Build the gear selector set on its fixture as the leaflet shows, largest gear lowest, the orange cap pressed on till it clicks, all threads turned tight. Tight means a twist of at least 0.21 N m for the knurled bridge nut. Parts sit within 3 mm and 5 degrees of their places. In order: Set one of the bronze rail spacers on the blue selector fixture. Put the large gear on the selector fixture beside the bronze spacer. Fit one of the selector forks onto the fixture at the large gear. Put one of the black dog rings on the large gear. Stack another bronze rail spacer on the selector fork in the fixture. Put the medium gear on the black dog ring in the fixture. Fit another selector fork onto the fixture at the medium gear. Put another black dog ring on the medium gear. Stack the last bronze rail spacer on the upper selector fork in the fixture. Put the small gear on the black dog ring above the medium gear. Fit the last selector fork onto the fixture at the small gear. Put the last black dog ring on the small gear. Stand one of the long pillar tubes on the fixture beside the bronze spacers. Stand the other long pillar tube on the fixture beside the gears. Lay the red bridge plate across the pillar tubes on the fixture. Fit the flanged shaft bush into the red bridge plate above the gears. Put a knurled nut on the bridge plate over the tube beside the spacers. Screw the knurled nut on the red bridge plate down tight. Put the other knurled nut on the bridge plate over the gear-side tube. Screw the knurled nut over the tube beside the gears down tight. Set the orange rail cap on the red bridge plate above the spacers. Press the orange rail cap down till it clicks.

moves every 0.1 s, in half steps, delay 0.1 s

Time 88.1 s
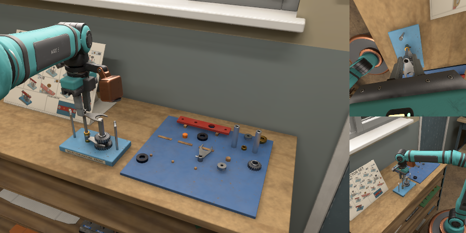C532 R434625452500600499538501592024

R500548498
R500552498
R500550498
R500542498
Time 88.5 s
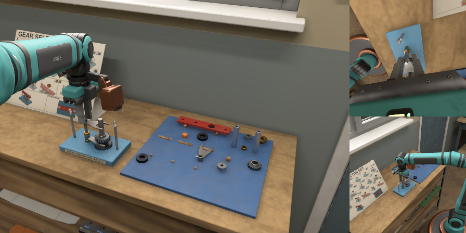C532 R434633452500600499538501593024

R500532498
R500522498
R500512498
hold
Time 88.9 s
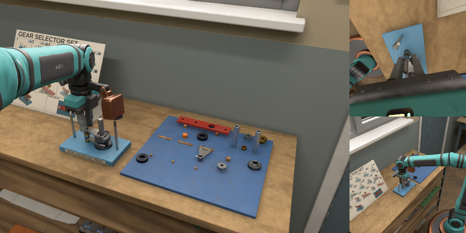C532 R434640452500600499538501592024

hold
hold
R500498498500500500510
R500494498500500498507
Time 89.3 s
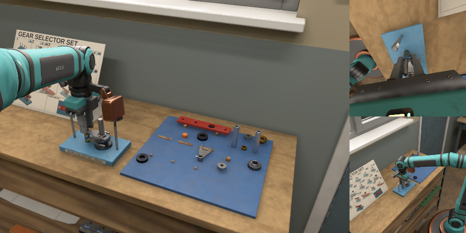C532 R434641452500600499538501592024

R500482498
R500464498
R500434498
R505412497500496500500
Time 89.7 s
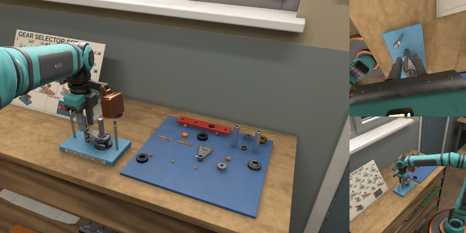C532 R434637452501600499538500592031

R523418489500488500500
R547444477500476500518
R582486463500460500500
R609516452500446500500
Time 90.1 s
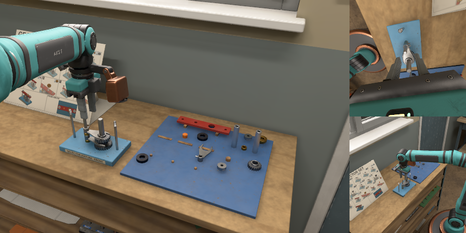C532 R439625450501600499530501596047

R630538445500438500500
R637546440500434500500
R637546440500434500500
R630548443500436500500
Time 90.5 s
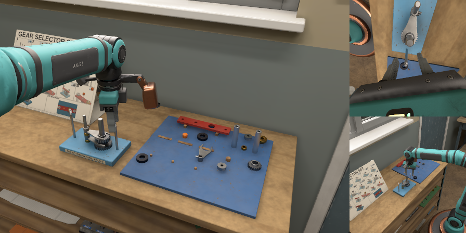C532 R461631441500600499492501600049

R605554453500448498500
R577560466500462498500
R540554479500480498500
R519542490500490498500
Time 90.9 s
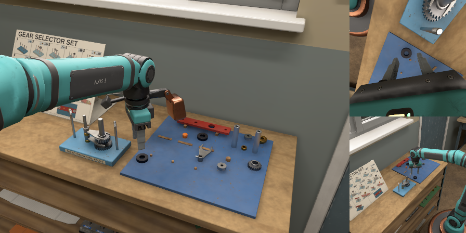C532 R479641434500600500463500593049

hold
R500508498
hold
hold
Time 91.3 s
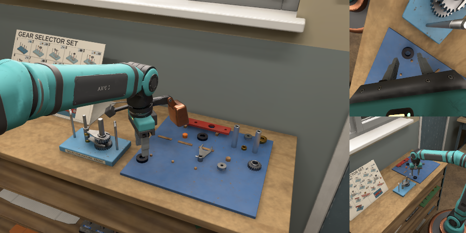C532 R480645433501600500460500592049

hold
R498508500
R498520500
R498536500501502502500
R499540498
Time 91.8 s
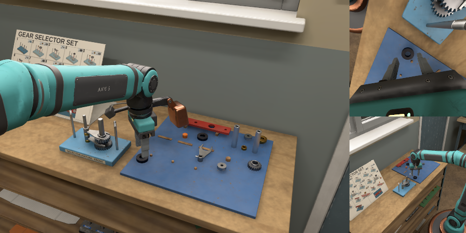C532 R480647433501600500461501592049

R499534498
R499524498
hold
hold
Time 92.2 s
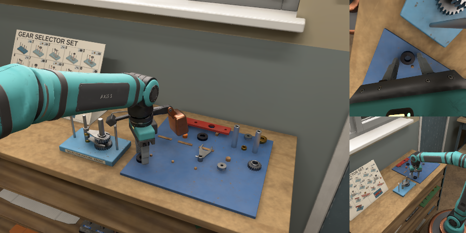C532 R480653433500600500461500592049

R498498500
R498498500500500500480
hold
hold
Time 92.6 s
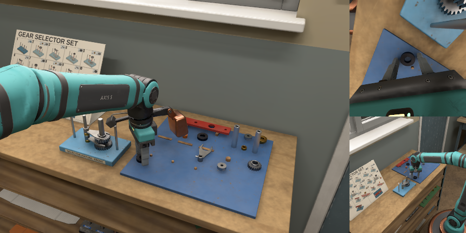C532 R480654433500600500461500592048

hold
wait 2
R500482500
R500462500
R498426500
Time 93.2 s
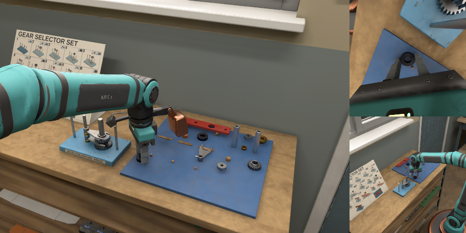C532 R480653433500600500461500592037

R494396500500504500500
R480370507500514500500
R457364514500528500500
R423380528500552500500
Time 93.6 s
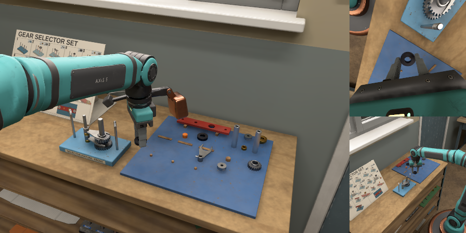C532 R478635434500600500466500594037

R395406539500570500500
R378438547500582500500
R376462547500582502500
R395492539500570502500
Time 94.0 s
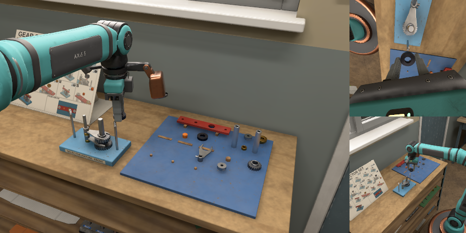C532 R461619441501600500507499600037

R420516529500554502500
R454532517500532502500
R478532507
R494520500
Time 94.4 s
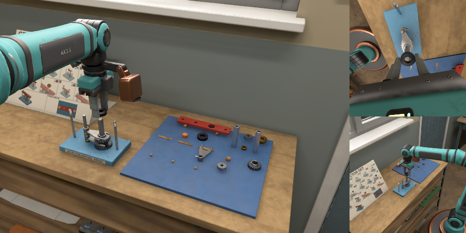C532 R448622446500600500537500593037

hold
hold
hold
R499502498
R499506498502502500500
